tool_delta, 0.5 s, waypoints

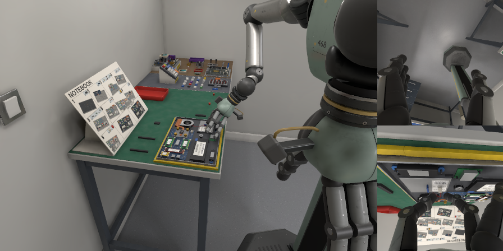R 97 565 948, -62 78 4, -5 1 -100, 13, tips 0 -16 145, 23 102 129, 0 15 147, -23 101 131. L 165 261 212, 0 100 0, -16 0 99, 126, tips 0 76 145, 23 -74 147, 0 -74 147, -23 -74 147. Base. Camera 620, 0 52 85, 100 0 0

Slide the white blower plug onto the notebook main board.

R503501509496502497500t500499500i500501500m500500500r500502498 B500500500
